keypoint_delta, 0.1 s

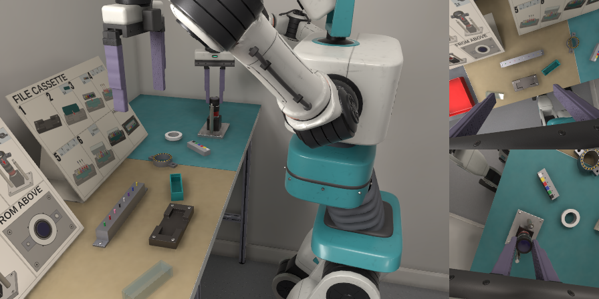R -27 424 1243, 0 100 -1, -100 0 -3, 34. L -158 234 713, 0 100 0, 35 0 94, 128. Base. Camera 1404, 1 44 90, 100 -2 0

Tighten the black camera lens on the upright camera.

R498501501467500491537500512 L500500500 B500500500
